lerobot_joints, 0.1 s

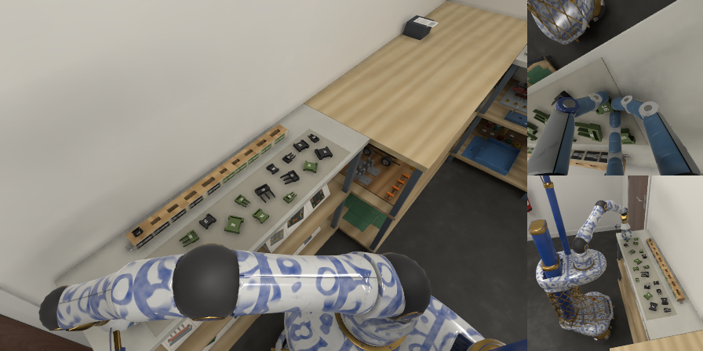R joints -53 58 -12 68 -2 65 13, 471 358 13, 2 -27 -96, 84 53 -13, 16, tips 0 -20 147, 2 1 143, -22 13 148. Torso joints 508. Base. Camera 101 283 793, 45 -45 -77, -73 -69 -2
{"j1.pos": -52.7, "j2.pos": 58.3, "j3.pos": -11.6, "j4.pos": 67.9, "j5.pos": -2.0, "j6.pos": 64.7, "j7.pos": 13.2, "grip.pos": 11, "thumb_x.pos": 0.0, "thumb_y.pos": -20.2, "thumb_z.pos": 147.3, "index_x.pos": 2.2, "index_y.pos": 1.4, "index_z.pos": 142.7, "middle_x.pos": -22.2, "middle_y.pos": 12.7, "middle_z.pos": 148.3, "t1.pos": 507.8, "forward.pos": 0.0, "left.pos": 0.0, "turn_left.pos": 0.0}

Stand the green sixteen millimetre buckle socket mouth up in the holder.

{"j1.pos": -52.5, "j2.pos": 58.6, "j3.pos": -11.4, "j4.pos": 67.8, "j5.pos": -1.8, "j6.pos": 64.8, "j7.pos": 13.0, "grip.pos": 8, "thumb_x.pos": 0.0, "thumb_y.pos": -17.0, "thumb_z.pos": 147.0, "index_x.pos": 2.1, "index_y.pos": 1.3, "index_z.pos": 142.6, "middle_x.pos": -20.0, "middle_y.pos": 10.0, "middle_z.pos": 147.8, "t1.pos": 507.7, "forward.pos": 0.0, "left.pos": 0.0, "turn_left.pos": 0.0}
